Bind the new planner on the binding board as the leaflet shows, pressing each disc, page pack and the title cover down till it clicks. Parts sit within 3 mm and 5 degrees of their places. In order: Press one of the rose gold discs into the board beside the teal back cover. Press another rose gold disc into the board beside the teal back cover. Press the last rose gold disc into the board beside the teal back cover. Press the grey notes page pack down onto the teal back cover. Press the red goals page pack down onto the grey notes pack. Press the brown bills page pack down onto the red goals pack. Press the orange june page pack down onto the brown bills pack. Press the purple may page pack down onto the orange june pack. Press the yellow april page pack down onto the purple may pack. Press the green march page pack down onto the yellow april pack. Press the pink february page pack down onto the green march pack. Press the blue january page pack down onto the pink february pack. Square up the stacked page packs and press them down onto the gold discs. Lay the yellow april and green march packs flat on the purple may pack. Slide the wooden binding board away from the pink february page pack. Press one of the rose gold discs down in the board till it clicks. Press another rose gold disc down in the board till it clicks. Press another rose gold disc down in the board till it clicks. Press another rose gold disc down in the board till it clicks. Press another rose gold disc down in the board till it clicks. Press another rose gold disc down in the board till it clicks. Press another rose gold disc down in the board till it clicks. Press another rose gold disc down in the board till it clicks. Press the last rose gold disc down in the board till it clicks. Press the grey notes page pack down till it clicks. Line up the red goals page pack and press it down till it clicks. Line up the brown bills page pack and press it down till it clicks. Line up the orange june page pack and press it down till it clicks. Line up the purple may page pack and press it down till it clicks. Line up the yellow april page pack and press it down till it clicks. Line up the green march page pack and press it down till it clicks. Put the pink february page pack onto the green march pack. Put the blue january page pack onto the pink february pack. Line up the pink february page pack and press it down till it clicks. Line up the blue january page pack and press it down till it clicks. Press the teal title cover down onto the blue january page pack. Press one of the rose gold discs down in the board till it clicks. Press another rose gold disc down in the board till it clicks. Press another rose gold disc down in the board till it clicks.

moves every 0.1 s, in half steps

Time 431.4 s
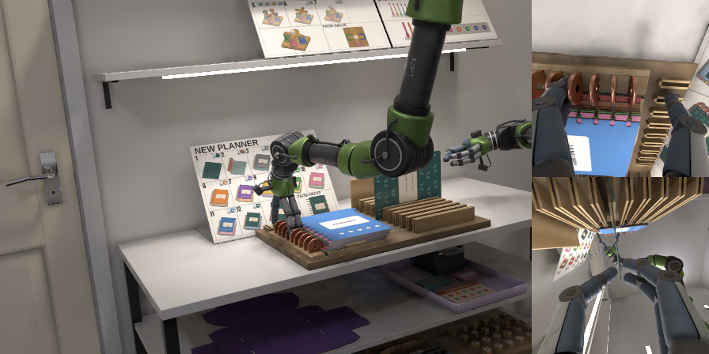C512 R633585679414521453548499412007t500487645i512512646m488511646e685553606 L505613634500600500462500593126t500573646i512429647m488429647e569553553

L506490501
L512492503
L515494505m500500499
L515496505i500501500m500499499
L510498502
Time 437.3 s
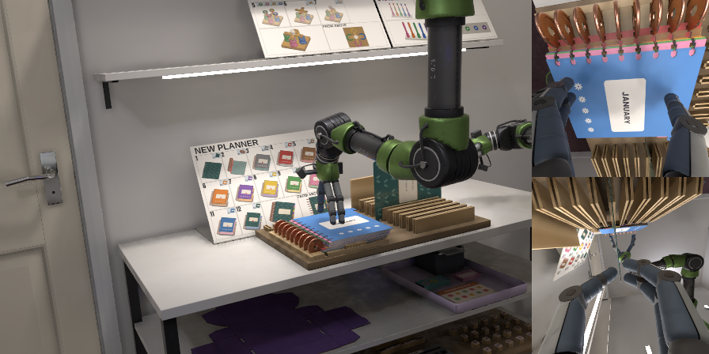C512 R633585679414521453548498412007t500487645i512512646m488511646e685553606 L537603621497600495481505598126t500573646i512429646m488429647e587556533

L622498446491526500500
L624498447491526500500
L622500450491524500500
L612508457496518500500
L598520464496512498500
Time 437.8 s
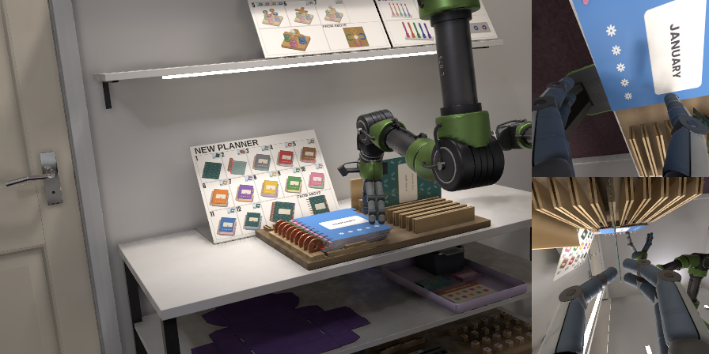C512 R633585679414521453548499412007t500487645i512512646m488511646e685553606 L563603610494599490498510599126t500573646i512429646m488429647e591554516

L565534477
L534542487
L511540496
L502532496
L501518498
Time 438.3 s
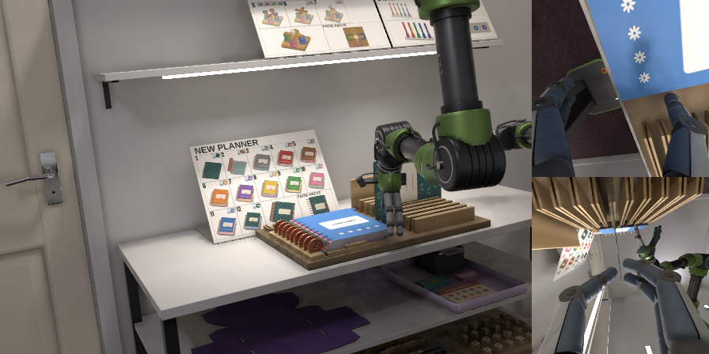C512 R633585680414521453548498412007t500487645i512512646m488511646e685553606 L571611607495599489501511599126t500573646i512429646m488429647e590553511

L499508497
hold
hold
hold
L494500495
L488500492502500501500
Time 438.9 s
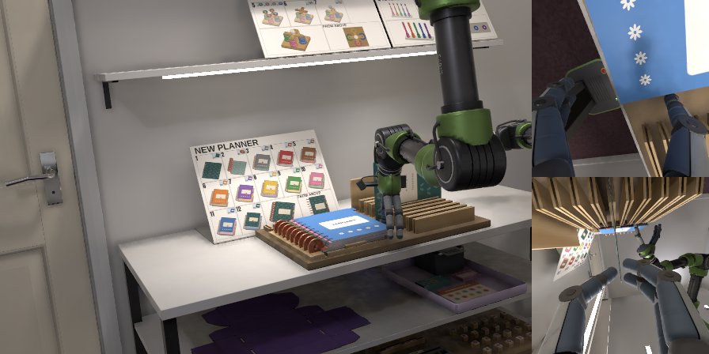C512 R633585680414521453548498412007t500487645i512512646m488511646e685553606 L571612607495599489501511599126t500573646i512429646m488429647e590553511

L484500491
L484500491
L488500492
L490500493
L494498495
